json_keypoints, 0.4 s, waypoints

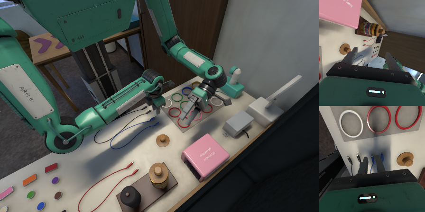R 268 84 868, 1 0 -100, 99 -16 1, 24. L 462 68 995, 3 -89 -46, -2 -46 89, 86. Base. Camera 634 -213 1479, -47 42 -78, 70 71 -5
{"right": {"points": [266.8, 84.3, 987.8, 246.0, 87.5, 867.7, 289.5, 80.7, 868.0]}, "left": {"points": [458.3, 174.8, 1050.1, 460.5, 43.8, 1042.5, 463.0, 92.1, 948.3]}, "base": [0.0, 0.0, 0.000]}

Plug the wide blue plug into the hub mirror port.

{"right": {"points": [266.9, 84.7, 984.4, 246.3, 87.4, 864.2, 289.8, 80.8, 864.6]}, "left": {"points": [459.2, 174.5, 1043.5, 461.1, 43.7, 1033.3, 460.9, 93.9, 940.0]}, "base": [0.7, 0.4, 0.000]}
